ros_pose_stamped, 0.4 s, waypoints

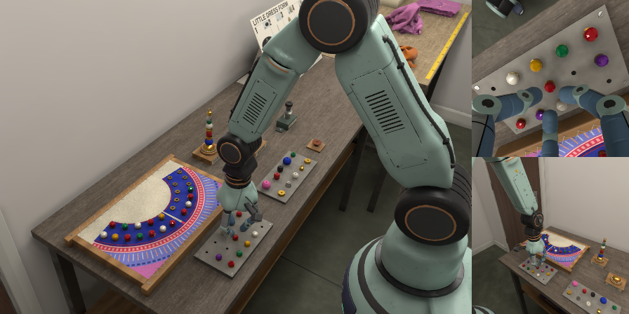R 340 -100 858, -1 0 -100, 99 15 -2, 22, tips 0 -19 146, 17 9 147, -17 9 147. Base. Camera 244 612 1646, 11 -77 -62, -98 -18 5
pose: {position: {x: 0.3401, y: -0.1004, z: 0.8583}, orientation: {x: -0.653, y: -0.758, z: 0.006, w: 0.004}}
gripper: {position: 0.0220}
thumb: {thumb_x: 0.0000, thumb_y: -0.0186, thumb_z: 0.1462}
index: {index_x: 0.0168, index_y: 0.0094, index_z: 0.1469}
middle: {middle_x: -0.0167, middle_y: 0.0094, middle_z: 0.1468}
base: {forward: 0.0000, left: 0.0000, turn_left: 0.000}

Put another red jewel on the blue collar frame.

pose: {position: {x: 0.3388, y: -0.1004, z: 0.8224}, orientation: {x: -0.653, y: -0.758, z: 0.006, w: 0.006}}
gripper: {position: 0.0224}
index: {index_x: 0.0170, index_y: 0.0097, index_z: 0.1468}
middle: {middle_x: -0.0172, middle_y: 0.0098, middle_z: 0.1470}
base: {forward: 0.0001, left: -0.0001, turn_left: 0.000}
